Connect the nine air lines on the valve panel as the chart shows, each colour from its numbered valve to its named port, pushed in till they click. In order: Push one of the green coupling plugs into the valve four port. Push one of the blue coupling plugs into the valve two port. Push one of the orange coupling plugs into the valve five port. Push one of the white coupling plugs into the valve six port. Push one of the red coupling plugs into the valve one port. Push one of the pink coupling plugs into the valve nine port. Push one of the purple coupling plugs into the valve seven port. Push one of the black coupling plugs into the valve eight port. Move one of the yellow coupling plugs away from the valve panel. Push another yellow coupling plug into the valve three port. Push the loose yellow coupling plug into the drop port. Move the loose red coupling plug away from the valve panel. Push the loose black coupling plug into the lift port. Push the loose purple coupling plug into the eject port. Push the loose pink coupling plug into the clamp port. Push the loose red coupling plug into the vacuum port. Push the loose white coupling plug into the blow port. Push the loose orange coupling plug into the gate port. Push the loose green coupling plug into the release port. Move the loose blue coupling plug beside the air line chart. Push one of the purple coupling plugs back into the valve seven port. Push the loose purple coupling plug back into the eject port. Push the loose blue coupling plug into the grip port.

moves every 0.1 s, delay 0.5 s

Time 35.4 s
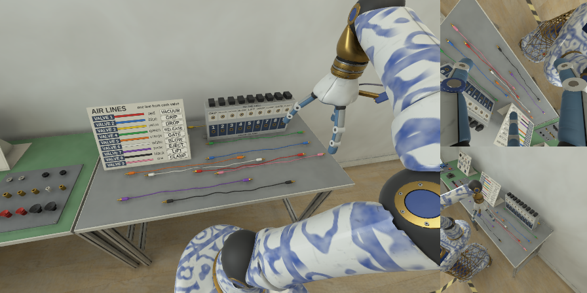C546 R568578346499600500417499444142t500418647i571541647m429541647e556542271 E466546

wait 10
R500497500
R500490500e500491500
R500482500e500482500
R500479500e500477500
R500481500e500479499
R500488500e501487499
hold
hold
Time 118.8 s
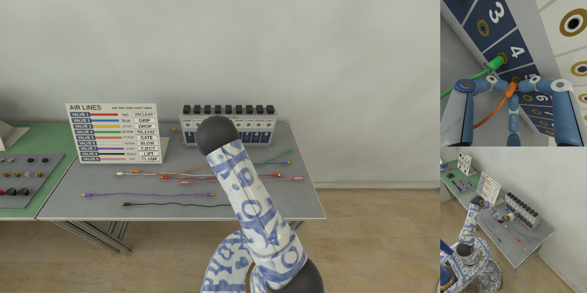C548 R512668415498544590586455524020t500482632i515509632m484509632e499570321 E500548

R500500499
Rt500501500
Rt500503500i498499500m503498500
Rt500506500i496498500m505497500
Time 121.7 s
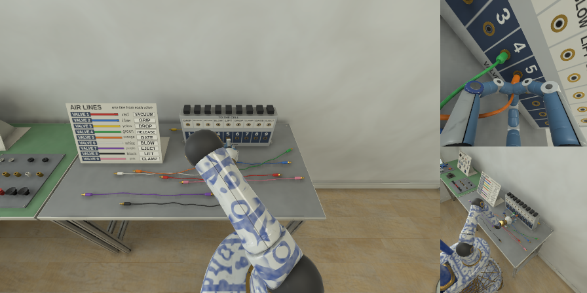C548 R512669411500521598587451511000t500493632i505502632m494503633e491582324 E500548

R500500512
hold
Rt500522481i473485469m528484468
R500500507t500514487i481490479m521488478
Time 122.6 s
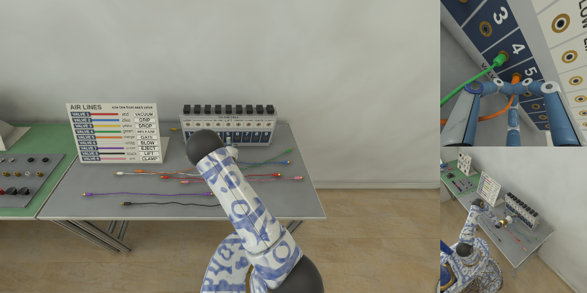C548 R512669413500522598587451511000t500492632i505502632m494503632e492582325 E500548

R500490490t500495500i501501500m499501500
R501481483499500500500i499499500
R502473472496500500500t500500499e502465478
R503472464493500500500t500501500
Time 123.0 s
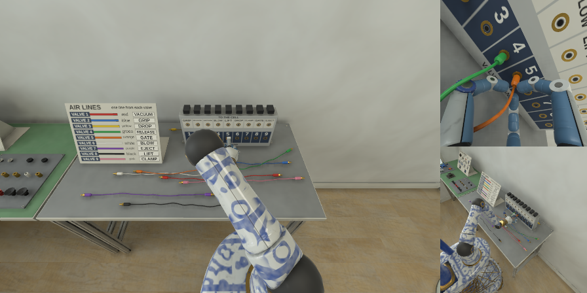C548 R512669411500521598587451511021t500480633i515509632m485509632e492581323 E500548

R508479463484500500500t500502500
R513490469475500500500t500503500
R516498478471500499500t500503500
R514502484471500499500
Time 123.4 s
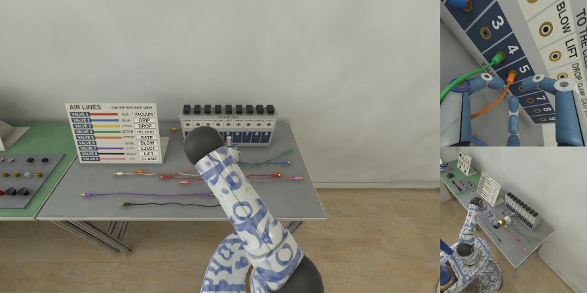C548 R513664405500522597587451511031t500474633i519511633m481511633e492577321 E500548

R509502491480499500500
hold
R501500500498500500500
hold
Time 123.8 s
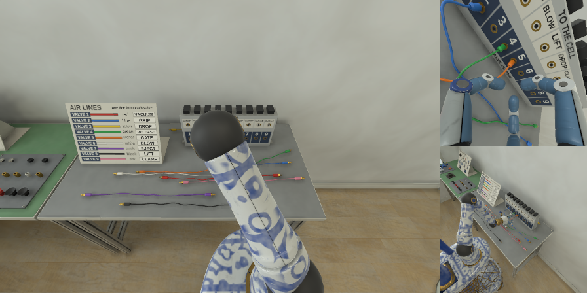C548 R516658391500546589587456523028t500477633i519511633m481511633e500557309 E500548

hold
R505503496487500500500t500502500i497499500m502498500
R510507491475500500500t500505500i495497500m504497500
R515508489470500499500
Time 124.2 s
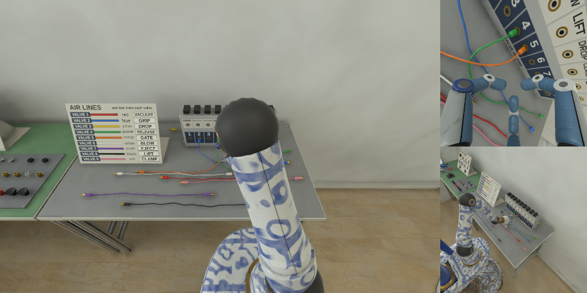C548 R519659388499565576587462533027t500478633i519511633m481511632e511547303 E500548

R515509489470500499500t500504500i495497500m504498500
R515510489469500499500t500504500i495497500m504498500
R516512488469500500500t500504500i495497500m504498500
R515517488470500501500t500504500m504498500
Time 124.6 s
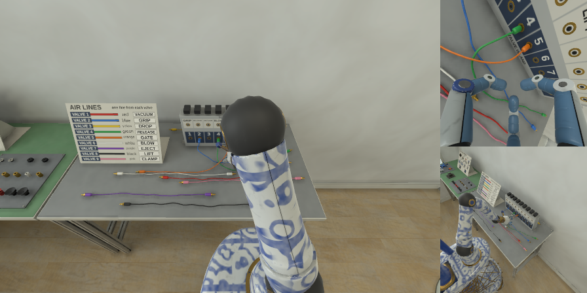C548 R521661386499573568587466537025t500479633i517510633m482510633e514546302 E500548

R512522488473500501500t500505500m504498500
R508525492482500501500t500502498i496498497m503498498
R504524496492500501500t500506496i490495493m509495494
R501516498497500500500t500502499i497499498m502499498
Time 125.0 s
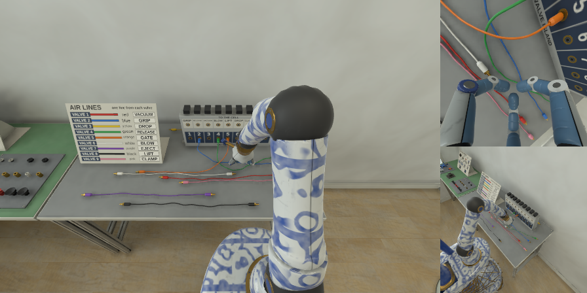C548 R527666380501595532586483548013t500485633i511506633m487507633e531544307 E500548

Rt500504498i495497497m505497497
Rt500499502i503502502m499501502
hold
R500501500
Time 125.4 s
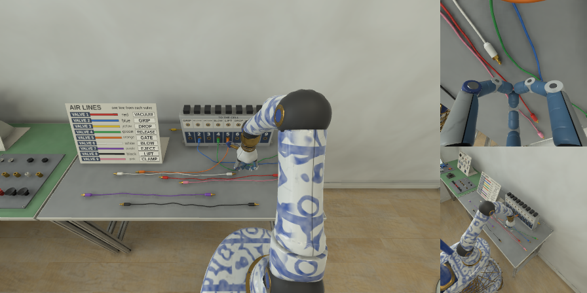C548 R531675375500600501586500550003t500490632i507504632m491505632e539552318 E500548

R500508500501500500500
R500515500501500501500
R500517500
R499515498
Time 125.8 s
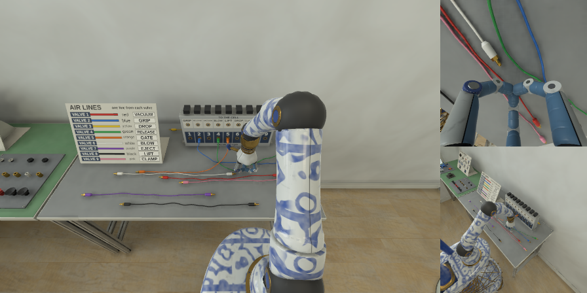C548 R531678375500600499586500550001t500491632i507504631m492504632e539555321 E500548

R495509490
R491503481
R488499477
R484499477
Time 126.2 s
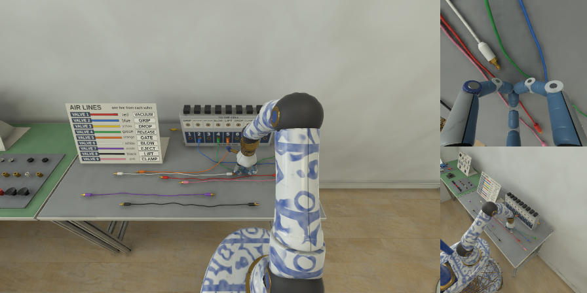C548 R531682375499600500586500550003t500490633i508505632m492505632e539556323 E500548

R479500485
R474500493
R471500498
R468501499m501493498
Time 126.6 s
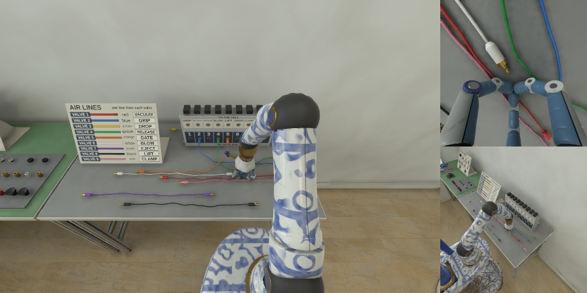C548 R529685370499600500586500550003t500490633i508505632m492505633e538557324 E500548

R469501500m502494499
R470500501m504491498
R480489500m502498500
R488481500500500500500
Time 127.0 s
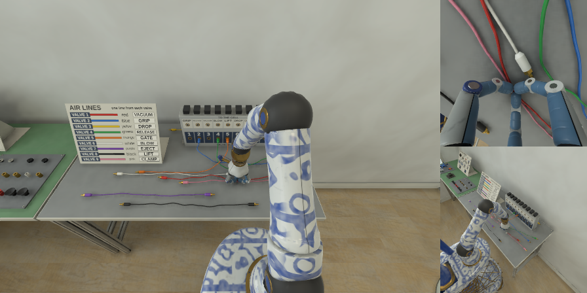C548 R520685365499600500586500550005t500491633i508505632m491509634e532555321 E500548

R496477500m500501500
R500479500
R501487501
hold
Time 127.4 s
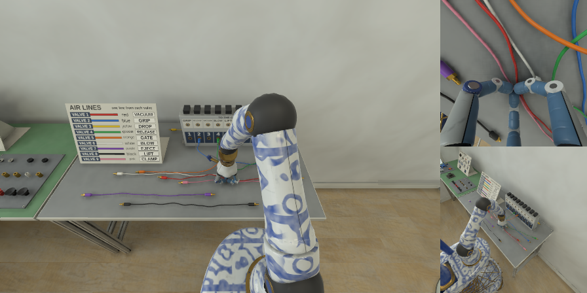C548 R508684365500600500586500550004t500490633i508505632m491505633e525555320 E500548

R500499500
hold
hold
hold
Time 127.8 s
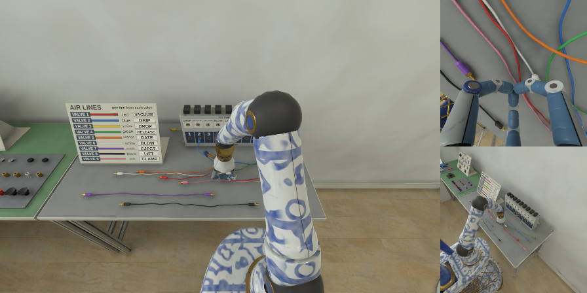C548 R506676365500600501586500550003t500490633i508505632m492505633e525551316 E500548

R500499501502505498500t500495500i505503501m495503500e498499498
R499498502504512496500t500489500i510505501m490506500
R497498503505518495500t500490500
R497498504507522494500i506503500
R497497505508525492500
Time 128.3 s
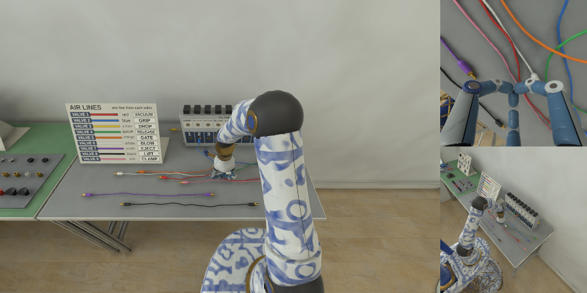C548 R506675365500600500586500550003t500490633i508505632m492505633e525551315 E500548

R496496504508526492500t500499500
R496497504508526492500
R497497505508527491500
R497497506508527491500
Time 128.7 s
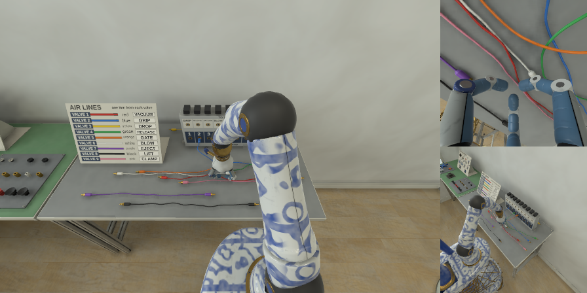C548 R506674366505600505594493533023t500480633i517509633m483510633e522550313 E500548

R496497505508527491500
R496497505509527491500
R496497506509526491500
R497497506508526491500e468523495
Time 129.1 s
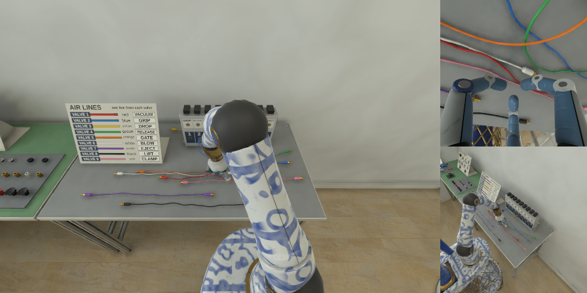C548 R505673368519597512598481494026t500479633i518510633m482511633e509551309 E500548

R498498506508526491500e464529493
R497498505508525492500e464532492
R497498505507523493500e468533494
R498498504505518494500e476528496
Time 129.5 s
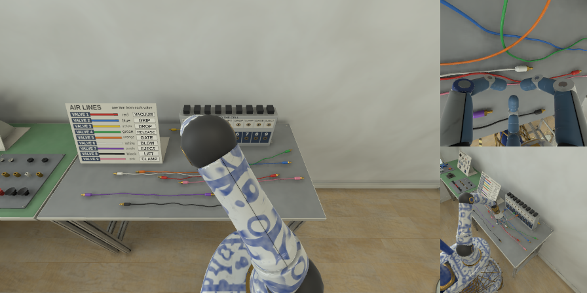C548 R504671370536593512585473455026t500479633i518510633m482511633e496557305 E500548

R499499503504513495500e483523498
R500499502503507497500
hold
R501500500500500500500
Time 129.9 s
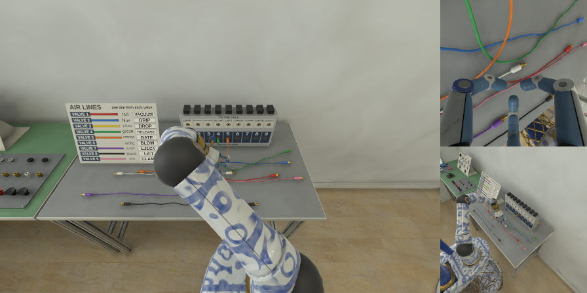C548 R503670372549587506559472424026t500479633i518510633m482511633e483567303 E500548

hold
R501500499500501501500t500498500i502501500m498501500
R504503500501505505500t500497500i503502500e501499501
R508506500502509511500e504498504
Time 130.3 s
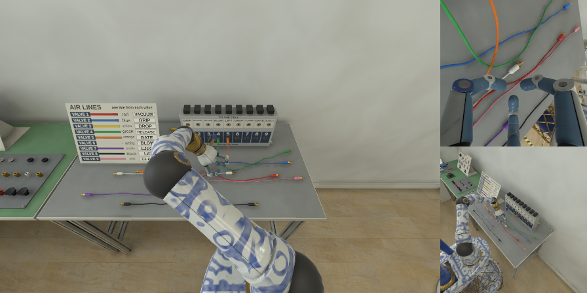C548 R502669373555584502544473414026t500479633i518510633m482511633e475576302 E500548

R511509501503513515500e506496506
R513509500504514516500e508495507
R514509500504515517500e511493509
R514510500504515517500
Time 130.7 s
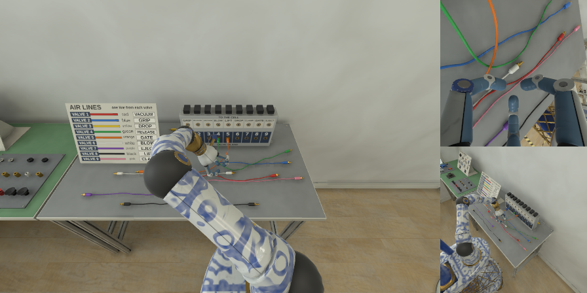C548 R503670373553584501544474414028t500478633i519511633m481511633e475576302 E500548

R514510501504515517500
R513511500504515517500
R512513500503514516500
R511516499503512514500
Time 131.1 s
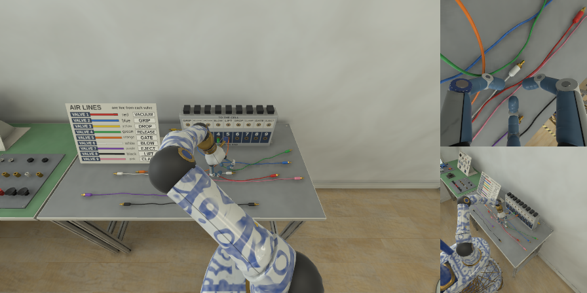C548 R507674373535594497531486406032t500476633i521512633m480512633e477575304 E500548

R507517500502507509500
R502515500501503504500
R500509499
Rm499501499
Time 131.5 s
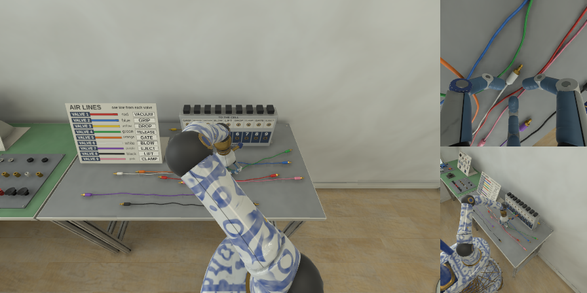C548 R511679373511599498512496401032t500476633i521512633m480512633e486570310 E500548

hold
hold
Ri497498500m503498500
R500502499i495497499m504498500
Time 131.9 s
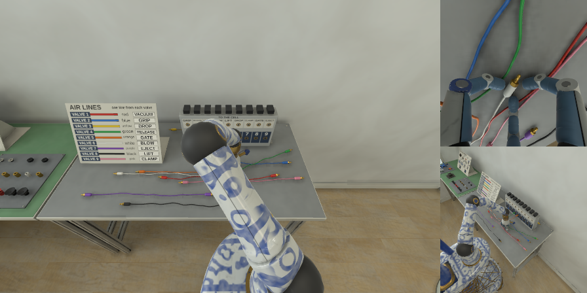C548 R514685374500600500503500400032t500476632i521512633m480512633e493569316 E500548

R500501499i495497500m504498500
Rt500499501i495498500m504498500
Ri496498500m504497500
Ri495497500m504497500
Ri496497500m504497500
